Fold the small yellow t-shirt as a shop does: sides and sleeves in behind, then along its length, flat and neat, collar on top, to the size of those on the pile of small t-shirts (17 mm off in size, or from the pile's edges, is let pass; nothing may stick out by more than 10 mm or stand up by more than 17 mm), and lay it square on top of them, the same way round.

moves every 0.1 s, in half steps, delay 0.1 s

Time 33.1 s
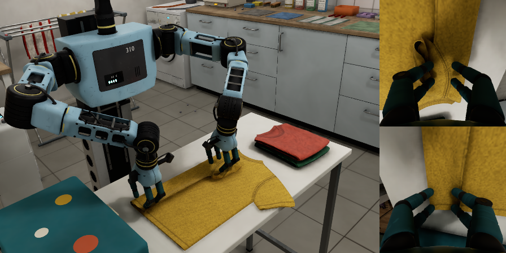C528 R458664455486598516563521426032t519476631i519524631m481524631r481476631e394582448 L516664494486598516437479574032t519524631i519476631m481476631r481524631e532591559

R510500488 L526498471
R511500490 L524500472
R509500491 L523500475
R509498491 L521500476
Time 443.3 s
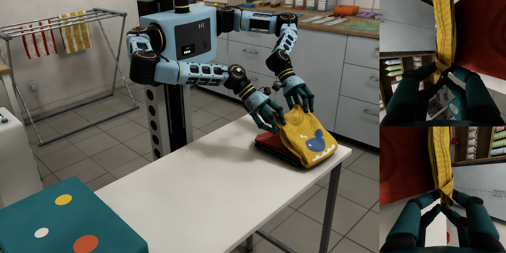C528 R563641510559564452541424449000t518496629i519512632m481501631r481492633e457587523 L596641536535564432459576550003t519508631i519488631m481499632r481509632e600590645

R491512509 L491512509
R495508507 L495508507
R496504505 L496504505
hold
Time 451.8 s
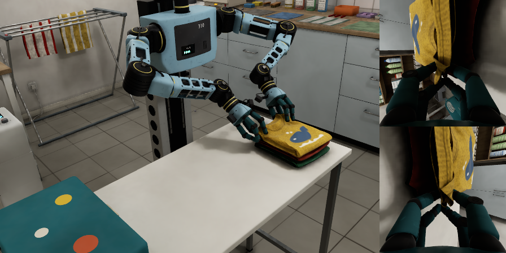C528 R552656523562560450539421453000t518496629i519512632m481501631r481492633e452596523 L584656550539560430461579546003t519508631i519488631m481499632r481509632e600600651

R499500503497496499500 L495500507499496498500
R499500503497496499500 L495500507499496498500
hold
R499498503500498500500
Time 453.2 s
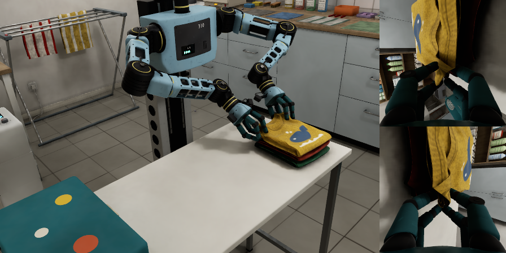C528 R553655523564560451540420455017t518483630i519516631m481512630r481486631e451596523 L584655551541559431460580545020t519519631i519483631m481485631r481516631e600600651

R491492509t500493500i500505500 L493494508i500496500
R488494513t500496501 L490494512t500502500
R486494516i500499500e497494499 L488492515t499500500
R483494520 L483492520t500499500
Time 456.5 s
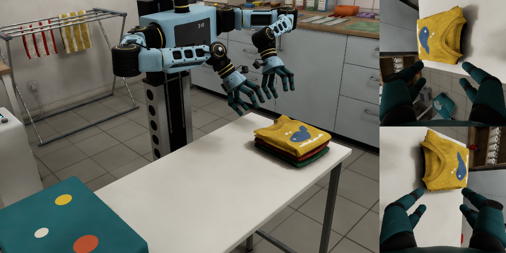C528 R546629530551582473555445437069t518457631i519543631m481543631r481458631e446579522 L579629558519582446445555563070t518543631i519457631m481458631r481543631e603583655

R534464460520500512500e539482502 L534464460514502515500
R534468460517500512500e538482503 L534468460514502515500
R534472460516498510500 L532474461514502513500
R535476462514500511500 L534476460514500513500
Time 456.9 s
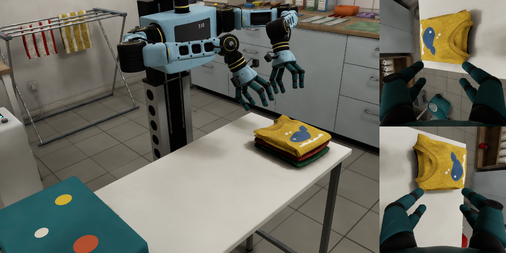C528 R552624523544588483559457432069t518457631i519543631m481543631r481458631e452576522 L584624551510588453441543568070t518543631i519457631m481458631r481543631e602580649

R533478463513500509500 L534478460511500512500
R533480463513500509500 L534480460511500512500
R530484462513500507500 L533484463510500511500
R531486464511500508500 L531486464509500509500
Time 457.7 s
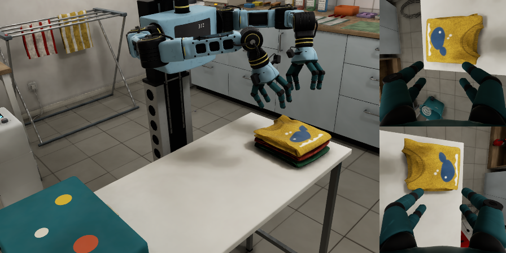C528 R562619511535594496563473427069t518457631i519543631m481543631r481458631e468575526 L595619539498594465437526573070t518543631i519457631m481458631r481543631e596579634

R514496484504500503500 L514498484
hold
hold
R498498501
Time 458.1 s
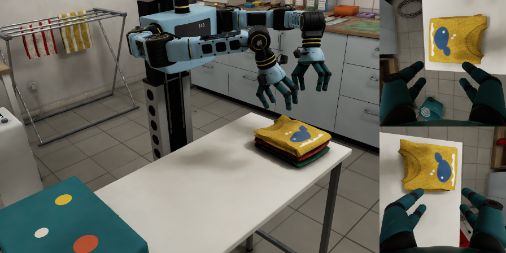C528 R565619508533594498563476426069t518457631i519543631m481543631r481458631e472576527 L598619536497594466437524574070t518543631i519457631m481458631r481543631e594579631

hold
hold
R489500497501500497500
R480502492502498495500
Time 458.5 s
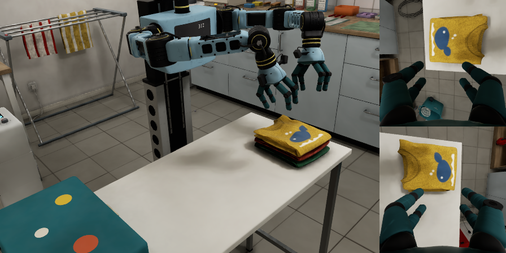C528 R565619508534594498563476426069t518457631i519543631m481543631r481458631e472576527 L598619536497594466437524574070t518543631i519457631m481458631r481543631e594579631

R470502486504498491500
R467504483505496488500e459510485 L496498502
R462506479506496486500e452512484 L494502496499500498500
R457508477506494486500 L491506491499498494500
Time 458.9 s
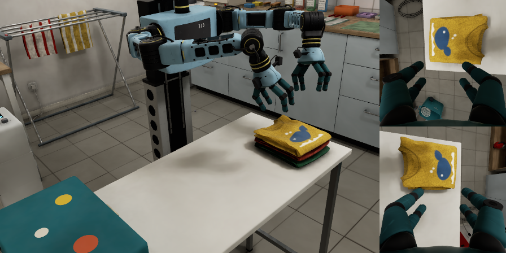C528 R560619505539592501563474427069t518457631i519543631m481543631r481458631e465577524 L597619536497594466437525574070t518543631i519457631m481458631r481543631e594579631

R454506476507494483500 L487512484497498490500
R452506475507494483500 L485514479496496488500
R451506474507494483500 L481518476495496487500e486496478
R450508472509494482500 L480520474496496484500
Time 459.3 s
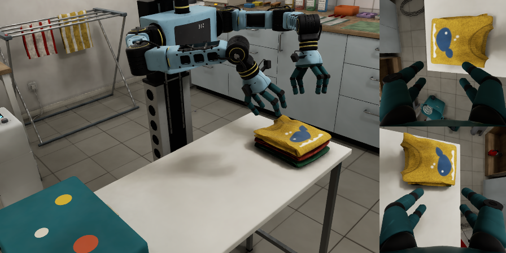C528 R553621501548588506563471428069t518457631i519543631m481543631r481458631e454580522 L595621533503594465437529572070t518543631i519457631m481458631r481543631e592579628

R452508473509494482500 L479520472495496482500
R453508474507496483500 L478522471495496482500
R457508477506496486500 L477524469495496482500
R460506480506496486500 L477524469494496483500
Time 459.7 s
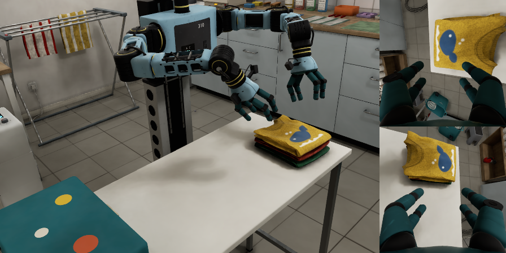C528 R546622496556582511562468428069t518457631i519543631m481543631r481458631e445584522 L592625527513592463439537570070t518543631i519457631m481458631r481543631e589579624

R467504483505496488500 L478524471494496483500
R473504487503496489500 L479522472494496483500
R482500491 L480520474495496482500
L482516478495496485500
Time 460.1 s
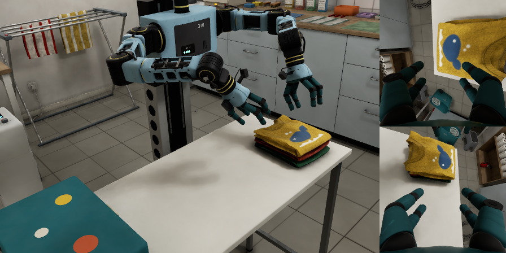C528 R541623494560578514561466429069t518457631i519543631m481543631r481458631e440586522 L589629522523589461441544568070t518543631i519457631m481458631r481543631e586580620

L483514480495498487500
L487512484496498488500
R500498504500500500500 L493508490
hold
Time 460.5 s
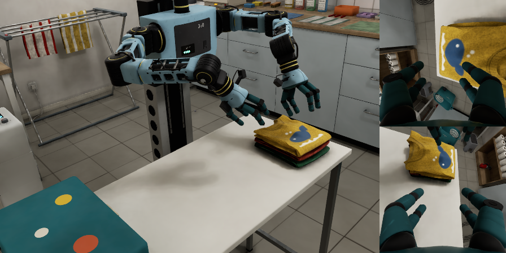C528 R541623493561578514561466429069t518457631i519543631m481543631r481458631e440586522 L587631518529587460443549566070t518543631i519457631m481458631r481543631e582580617

hold
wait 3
R502498504 L500500504
L501500506
R503498505
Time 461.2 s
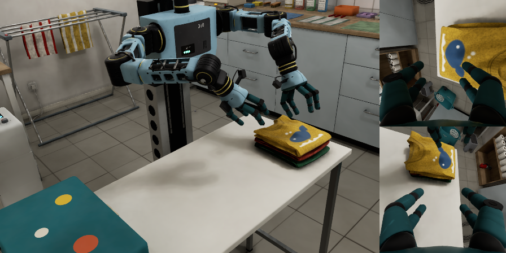C528 R541623493561578514561466429069t518457631i519543631m481543631r481458631e440586522 L587631518530587460444550566070t518543631i519457631m481458631r481543631e582581617

hold
hold
hold
L500502504497500499500t500494500i500506500m500505500r500495500
L501504506496500497500t500488500i500512500m500511500r500489500
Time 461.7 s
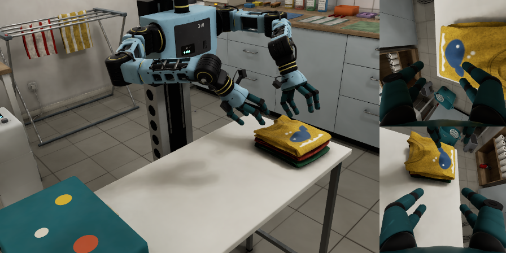C528 R541623494561578514561466429069t518457631i519543631m481543631r481458631e440586522 L587632518530587460444550566068t518542631i519458631m481458631r481542631e582581617

L500508509495500494500t500488500i500512500m500511500r500489500
L501510511493500495500t500488500i500512500m500512500r500488500
L499512512492500493500t500488500i500512500m500512500r500488500
L502514513491498491500t500488500i500512500m500513500r500487500
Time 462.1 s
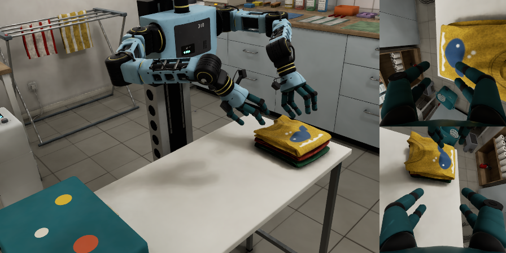C528 R541623494561578514561466429069t518457631i519543631m481543631r481458631e440586522 L587633519533584457445554564040t518527631i519471631m481471632r481529632e584581619

L503514514490498489500t500488500i500512500m500513500r500487500
L500514513490498489500t500489500i500512500m500513500r500487500
L501516515488500490500t500496499i500507498m500508498r500492498e513502512
L501518515488500490500t500485494i500523490m500523490r500477490
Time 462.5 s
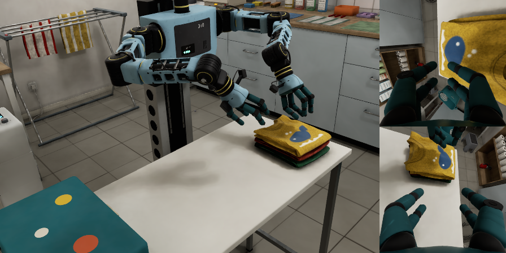C528 R541623494561578514561466429069t518457631i519543631m481543631r481458631e440586522 L588636521538579453448561560014t518514631i519484631m481485631r481515631e587582621

L501518515488500490500t500496499i500506498m500507498r500493498
R499500503 L501518515490498489500t500486494i500520491m500521490r500480490
L500516513490498489500t500506503i500492504m500493503r500507503
L500516513490498489500t500499500i500502500m500503499r500497499
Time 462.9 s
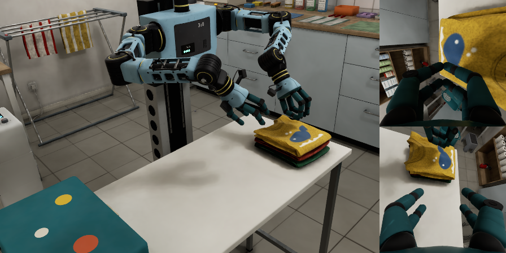C528 R541623494561578514561466429069t518457631i519543631m481543631r481458631e440586522 L588639523543574448452567556000t518507628i519495627m481494628r481506628e588583623

L500516513490500489500t500505503i500493504m500494503r500506503
L500516513491500491500
L500514513491500491500m500495502
L499512512490500494500
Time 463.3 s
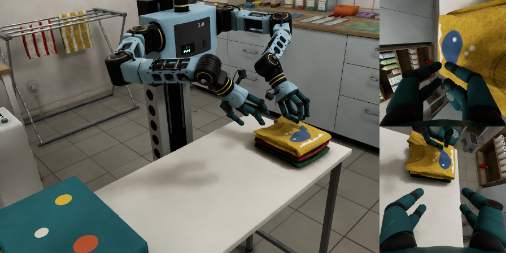C528 R541623494561578514561466429069t518457631i519543631m481543631r481458631e440586522 L588641524547569445455573552007t518512631i519489631m481489631r481511631e589584624

L501510511492500493500
L501510511493498495500
L502514508
L500520504e497506495
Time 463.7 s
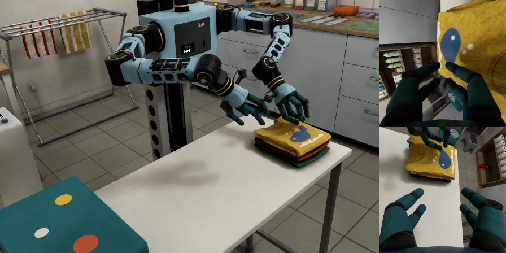C528 R541623494561578514561466429069t518457631i519543631m481543631r481458631e440586522 L588643526549565442458576549008t518512631i519488631m481488631r481512631e590586625

Re508504498 L499524503499500498500
L499526503
L499520503
L499522503
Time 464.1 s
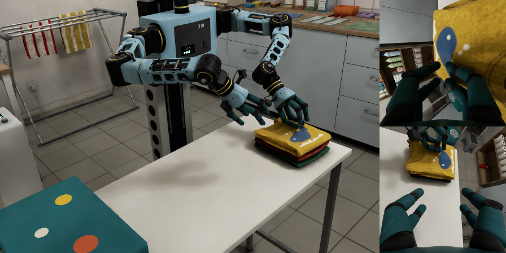C528 R541623494561578514561466429069t518457631i519543631m481543631r481458631e440586522 L588647526550564442458577549008t518512631i519488631m481488631r481512631e589587624

L498516501
L496514500
L495510498
L495508498
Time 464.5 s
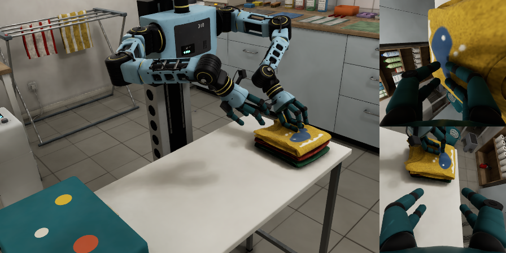C528 R541623494561578514561466429069t518457631i519543631m481543631r481458631e440586522 L588650525550564442458577549008t518512631i519488631m481488631r481512631e589588624

L496508500
L498508501
L498506501
hold
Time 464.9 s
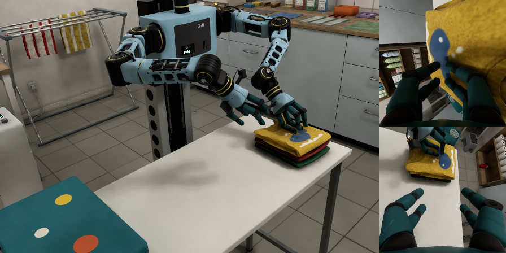C528 R541623494561578514561466429069t518457631i519543631m481543631r481458631e440586522 L587651525550564442458577549008t518512631i519488631m481488631r481512631e588589623

hold
Lt501500500
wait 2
L499502503
L499504503
L499508503
L501508502
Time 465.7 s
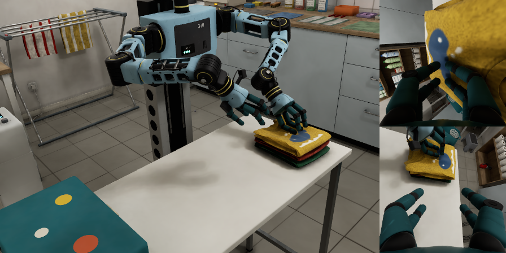C528 R541623494561578514561466429069t518457631i519543631m481543631r481458631e440586522 L587652525550564442458577549007t519512631i519488631m481488631r481512631e588590623

Lt499501500
Lr500501501
L499502503
hold
Lt500502501r500502501
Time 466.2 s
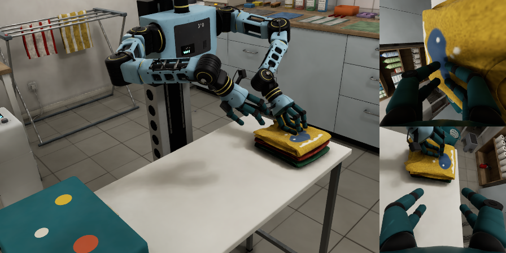C528 R541623494561578514561466429069t518457631i519543631m481543631r481458631e440586522 L587653525550564442458577549007t518511631i519488631m481488631r481511631e588590623

hold
L501500502t500503501
hold
L501498502r500503501
L501494502t501503501
L501490502
L501484502
L501480502
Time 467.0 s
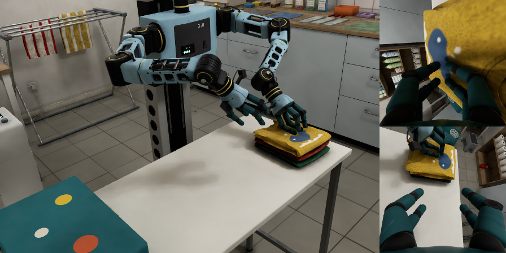C528 R541623494561578514561466429069t518457631i519543631m481543631r481458631e440586522 L587652525550564442458577549009t519513631i519488631m481488631r481513632e588590623

L499474503r500502500
L500470504t500501500r500500499
L500466504t500499499r500499499
L502470504
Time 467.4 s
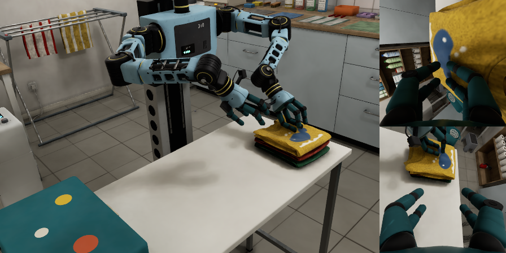C528 R541623494561578514561466429069t518457631i519543631m481543631r481458631e440586522 L587647525550564442458577549010t519514632i519488631m481488631r481513631e589588624

L501480502t499498500r500499500
hold
hold
hold
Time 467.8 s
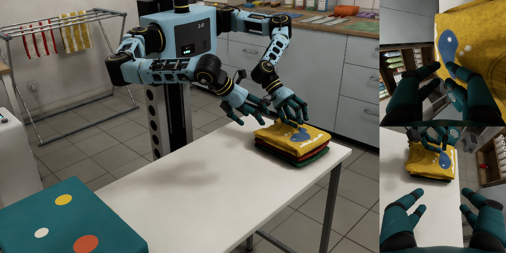C528 R541623494561578514561466429069t518457631i519543631m481543631r481458631e440586522 L587645525550564442458577549008t518512632i519488631m481488631r481512631e589587624

hold
L503492505503502505500t500511500i500488500m500489500r500511500
L505484506505504511500t500523500i500476500m500477500r500523500
L510474506505506515500t500529500i500470500m500471500r500529500
L511470508507506519500m500477500
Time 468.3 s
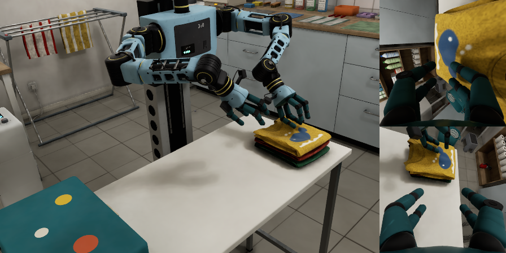C528 R541623494561578514561466429069t518457631i519543631m481543631r481458631e440586522 L588643525546568443456574551045t518531632i519470632m481471632r481529632e590585625

L513466509509508522500
L515464508512508523500
L515460508513510525500
L515458508514510527500
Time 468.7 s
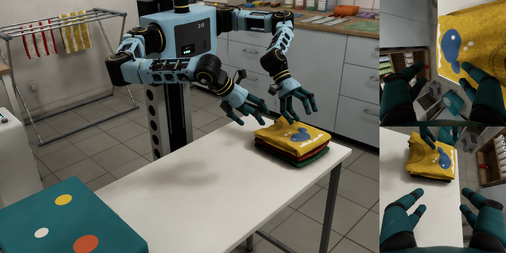C528 R541623494561578514561466429069t518457631i519543631m481543631r481458631e440586522 L590638526535576445449564557069t518543632i519457631m481458631r481542631e593582629

L515458508512510528500
L515458508512508528500
L515462508511508526500
L513464509510508524500
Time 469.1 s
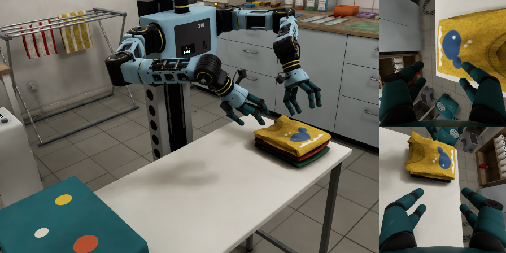C528 R541623494561578514561466429069t518457631i519543631m481543631r481458631e440586522 L592632527520584449443552564069t518543632i519457631m481457631r481542631e594580631

L511470508510508520500
L510474506508506516500
L505482504505504511500
L502490504
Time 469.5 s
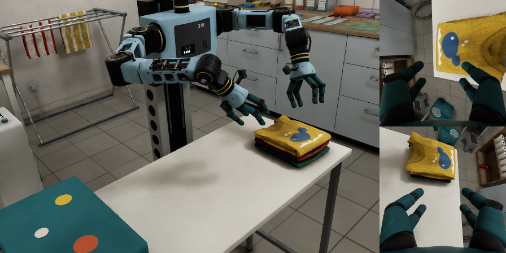C528 R541623494561578514561466429069t518457631i519543631m481543631r481458631e440586522 L593628528509588453441543569069t518543632i519457631m481457631r481542631e594580631

hold
hold
hold
L496502502498498496500t500489500i500512500m500511500r500488500e497496495
L492506497497498495500e495492496
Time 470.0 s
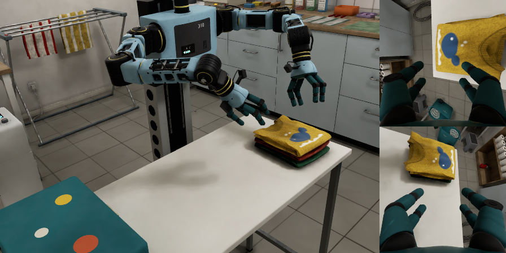C528 R541623494561578514561466429069t518457631i519543631m481543631r481458631e440586522 L593627528508588453441542569067t518541632i519458631m481458631r481541631e594580631

L488508495496498493500t500489500i500511500m500511500r500488500e495496494
L485510492495498491500t500488500i500512500m500512500r500488500
L482514491495496489500t500487500i500512500m500512500r500488500
L482516491494496488500t500487500i500513500m500513500r500487500
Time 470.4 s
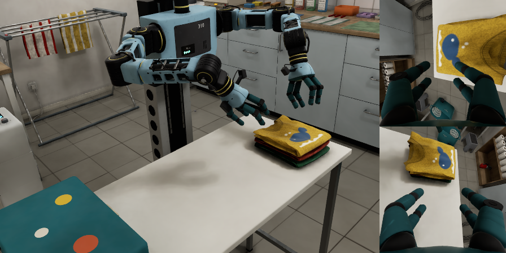C528 R541623494561578514561466429069t518457631i519543631m481543631r481458631e440587522 L591629526513586452442547567036t518525632i519473632m481473632r481526631e593579629

L481516489494496488500t500487499i500513499m500513499r500487499
L478516489494496488500t500493500i500511500m500512500r500494500
L478518489493494486500t500495500i500506500m500506500r500494500
L478518487493494486500t500499500i500502500r500498500
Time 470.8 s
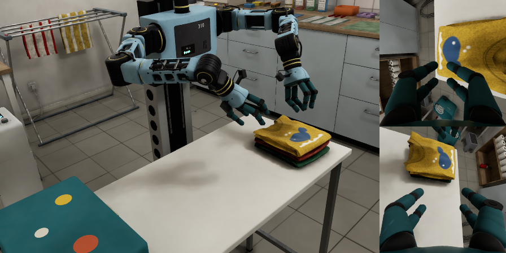C528 R541623494561578514561466429069t518457631i519543631m481543631r481458631e440587522 L588632524521583449444553564012t518514632i519486631m481486631r481516631e592580627

L475520486492494484500t500492497i500509496m500509496r500489496
L475520486492496484500t500499500i500502500m500502500r500498500
L475520486492496484500
L477520485492494484500
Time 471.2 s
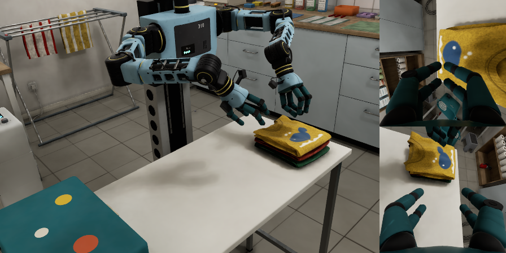C528 R541623494561578514561466429069t518457631i519543631m481543631r481458631e440587522 L585635521530579446447560560005t518511631i519489630m481489630r481511630e589581624

L475520486492494484500
L477520485492494484500e474508471
L478518487492494484500e475508472
L478518487493496486500e474508475
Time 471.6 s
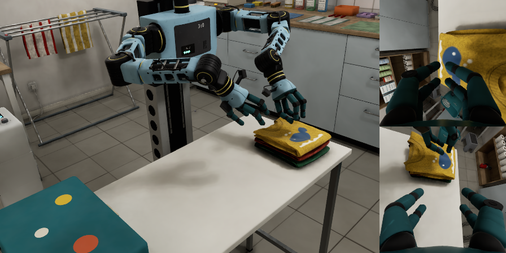C528 R541623494561578514561466429069t518457631i519543631m481543631r481458631e440586522 L581639518540573444451568555008t518512632i519488631m481488631r481512631e585582619

L478518489493496486500e474510475
L478516489494496488500
L481514489494496488500
L482512491495496489500
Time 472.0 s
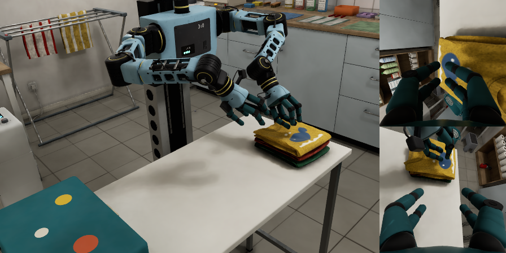C528 R541623494561578514561466429069t518457631i519543631m481543631r481458631e440587522 L578642515545569443455573552008t518512632i519488631m481488631r481512631e581583616

L486512494494496492500
L486510494494498492500
L492516497
L496522500
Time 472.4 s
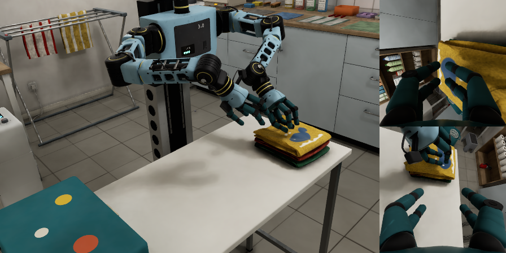C528 R541623494561578514561466429069t518457631i519543631m481543631r481458631e440587522 L576644514549565442458576549008t518512632i519488631m481488631r481512631e578585613

L499526503
L500526504
L499524503500500500500
L499522503
